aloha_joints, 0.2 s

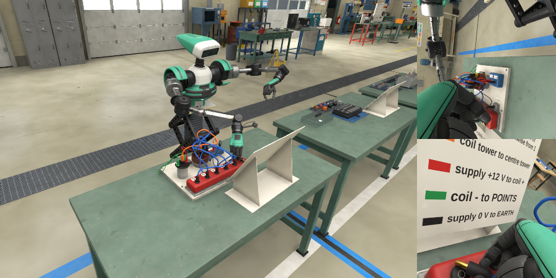R joints 83 27 -91 75 37 -83 102, 646 -171 103, 13 -3 -99, 69 -71 11, 3, tips 15 33 124, 16 57 125, 6 44 67, -10 40 60, -21 39 54. L joints 87 81 -69 99 136 -83 -114, 449 291 306, 47 -31 -82, 55 84 0, 16, tips 15 -25 124, 15 -69 125, 6 -43 74, -10 -40 66, -21 -39 59. Torso joints 280. Base. Camera 1501 -1133 917, -67 57 -48, 63 78 4
[1.524, 1.406, -1.208, 1.727, 2.367, -1.446, -1.997, 0.16, 0.015, -0.025, 0.124, 0.015, -0.069, 0.125, 0.006, -0.043, 0.074, -0.010, -0.040, 0.066, -0.021, -0.039, 0.059, 1.442, 0.468, -1.586, 1.307, 0.645, -1.452, 1.783, 0.03, 0.015, 0.033, 0.124, 0.016, 0.057, 0.125, 0.006, 0.044, 0.067, -0.010, 0.040, 0.060, -0.021, 0.039, 0.054, 0.280, 0.000, 0.000, 0.000]

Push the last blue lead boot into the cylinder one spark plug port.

[1.524, 1.406, -1.208, 1.727, 2.368, -1.446, -1.997, 0.16, 0.015, -0.025, 0.124, 0.015, -0.068, 0.125, 0.006, -0.044, 0.074, -0.010, -0.040, 0.066, -0.021, -0.040, 0.059, 1.455, 0.461, -1.590, 1.308, 0.645, -1.467, 1.755, 0.00, 0.018, 0.054, 0.116, 0.020, 0.037, 0.117, 0.006, 0.044, 0.064, -0.010, 0.041, 0.057, -0.021, 0.040, 0.052, 0.280, 0.000, 0.000, 0.000]
